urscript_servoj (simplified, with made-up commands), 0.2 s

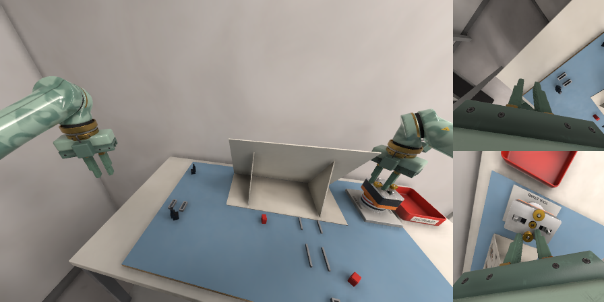R joints 96 72 -79 67 -134 119 27, 487 -584 131, -1 0 -100, -96 -29 1, 26. L joints 99 41 -69 76 140 -143 -76, 576 298 209, 0 0 -100, 25 -97 0, 20. Torso joints 284. Base. Head -8 31. Camera 178 -13 492, 85 -12 -52, -14 -99 0
right: servoj([1.6761, 1.2506, -1.3840, 1.1636, -2.3425, 2.0788, 0.4755])
right: rq_move(196)
left: servoj([1.7295, 0.7120, -1.1978, 1.3221, 2.4435, -2.4876, -1.3263])
left: rq_move(208)
set_torso([0.284])
set_base([0.000, 0.000, 0.0000])
set_head([-0.1394, 0.5422])

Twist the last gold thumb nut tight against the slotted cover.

right: servoj([1.7052, 1.2571, -1.4294, 1.1720, -2.3108, 2.0488, -0.0008])
